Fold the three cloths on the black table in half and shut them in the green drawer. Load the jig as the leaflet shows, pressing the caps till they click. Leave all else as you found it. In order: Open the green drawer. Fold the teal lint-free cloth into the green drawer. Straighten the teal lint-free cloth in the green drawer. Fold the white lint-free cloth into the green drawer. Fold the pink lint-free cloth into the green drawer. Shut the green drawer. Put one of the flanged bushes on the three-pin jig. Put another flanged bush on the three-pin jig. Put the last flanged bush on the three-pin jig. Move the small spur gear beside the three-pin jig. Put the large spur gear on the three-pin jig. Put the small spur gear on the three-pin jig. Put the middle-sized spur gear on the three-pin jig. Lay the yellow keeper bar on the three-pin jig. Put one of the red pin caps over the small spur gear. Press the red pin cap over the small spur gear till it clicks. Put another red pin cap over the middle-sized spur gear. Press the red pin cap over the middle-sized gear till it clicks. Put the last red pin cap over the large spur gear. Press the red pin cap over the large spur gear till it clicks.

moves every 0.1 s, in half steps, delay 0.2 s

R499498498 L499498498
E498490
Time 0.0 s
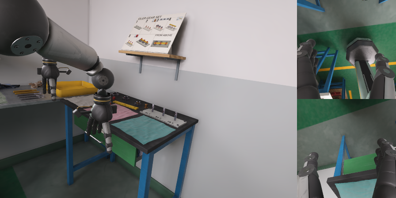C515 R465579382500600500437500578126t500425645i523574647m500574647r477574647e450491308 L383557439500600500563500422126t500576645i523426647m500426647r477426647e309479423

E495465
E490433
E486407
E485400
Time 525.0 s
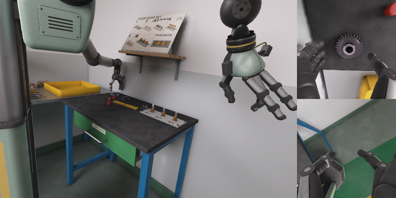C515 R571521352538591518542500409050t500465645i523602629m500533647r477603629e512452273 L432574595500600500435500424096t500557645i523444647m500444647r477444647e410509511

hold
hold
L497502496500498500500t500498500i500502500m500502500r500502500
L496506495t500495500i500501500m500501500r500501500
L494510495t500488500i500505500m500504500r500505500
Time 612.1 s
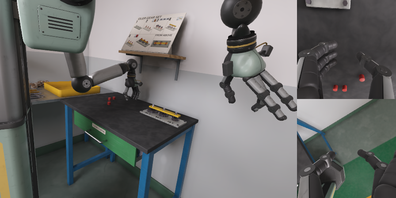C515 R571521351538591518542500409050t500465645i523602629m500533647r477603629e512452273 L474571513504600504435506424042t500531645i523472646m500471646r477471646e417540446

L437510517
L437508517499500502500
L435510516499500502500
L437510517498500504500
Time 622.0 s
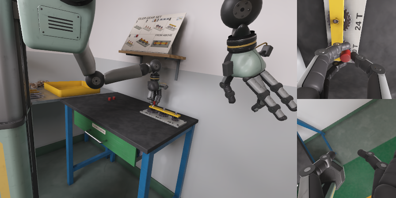C515 R571521351538591518542500409050t500465645i523602629m500533647r477603629e512452273 L517568490507599508436511424018t500517644i523499645m500481647r477495646e432535454

L548496473
L548498473
L549498471497500501500
L548496473
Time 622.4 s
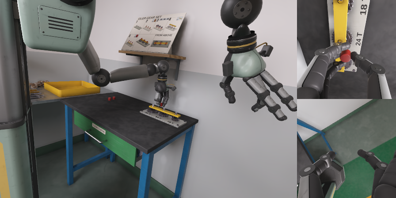C515 R571521351538591518542500409050t500465645i523602629m500533647r477603629e512452273 L528567484507599508436511424018t500517644i523499645m500481647r477495646e440531456

L548496473
L548498473
L548500473500500500500
L544500475
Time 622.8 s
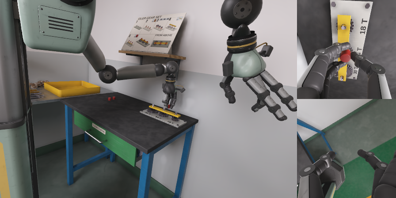C515 R571521351538591518542500409050t500465645i523602629m500533647r477603629e512452273 L538567479506600507436509424018t500517644i523499645m500481647r477495646e449525456

L536500478
L526500484
L517498489
L507498495
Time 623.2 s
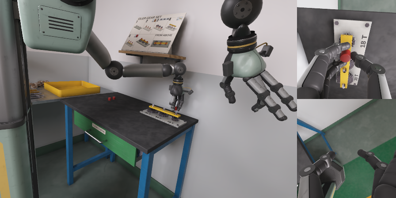C515 R571521351538591518542500409050t500465645i523602629m500533647r477603629e512452273 L549568473505600507436509423018t500517644i523499645m500481647r477495646e457519456

hold
hold
hold
L497500501499500502500
L498502499500500504500
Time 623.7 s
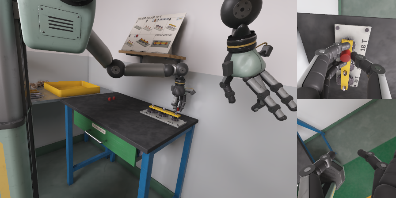C515 R571521351538591518542500409050t500465645i523602629m500533647r477603629e512452273 L551568472506600507436509424018t500517644i523499645m500481647r477495646e459517456

L498502499499500506500
L497502501498500508500
L499502502499500506500
L498502499500500504500
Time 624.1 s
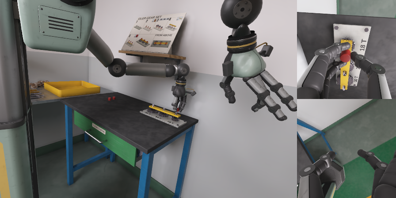C515 R571521351538591518542500409050t500465645i523602629m500533647r477603629e512452273 L552569472502600506436506423018t500517644i523499645m500481647r477495646e461515456

hold
hold
hold
hold
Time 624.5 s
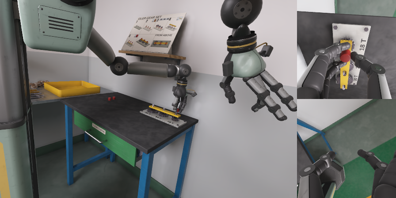C515 R571521351538591518542500409050t500465645i523602629m500533647r477603629e512452273 L552569471499600506436504423018t500517644i523499645m500481647r477495646e463513456

L497500501
L496504503
L496504503
L497504501
L498504499
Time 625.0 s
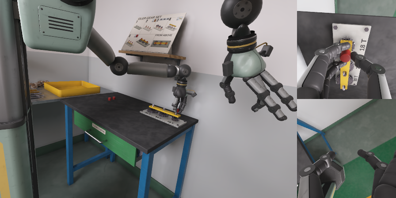C515 R571521351538591518542500409050t500465645i523602629m500533647r477603629e512452273 L552570472499600506436504423018t500517644i523499645m500481647r477495646e463513456

L498504499
L497504501
hold
L497498501
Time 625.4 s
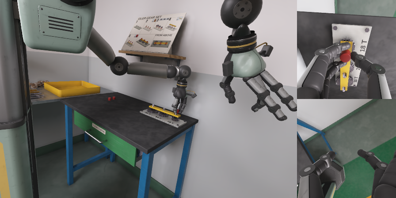C515 R571521351538591518542500409050t500465645i523602629m500533647r477603629e512452273 L552571472499600506436504423018t500517644i523499645m500481647r477495646e463513456

hold
hold
hold
L496498500
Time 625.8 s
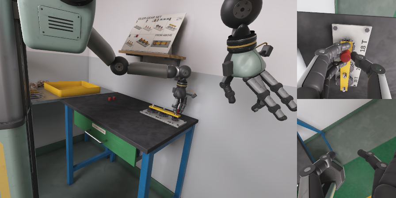C515 R571521351538591518542500409050t500465645i523602629m500533647r477603629e512452273 L552571472499600506436504423018t500517644i523499645m500481647r477495646e463513456

hold
hold
L495500502
hold
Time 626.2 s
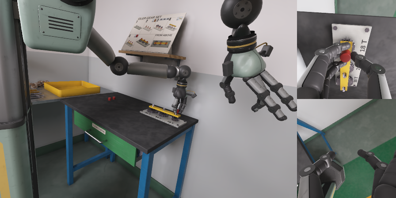C515 R571521351538591518542500409050t500465645i523602629m500533647r477603629e512452273 L552571472499600506436504423018t500517644i523499645m500481647r477495646e463513456

L495498502
L495496502
L495498502
hold
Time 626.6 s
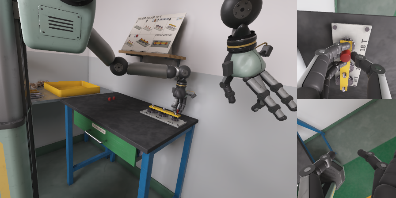C515 R571521351538591518542500409050t500465645i523602629m500533647r477603629e512452273 L551571472499600506436504423018t500517644i523499645m500481647r477495646e462513456

hold
hold
L497500501
L497502501
L497502501
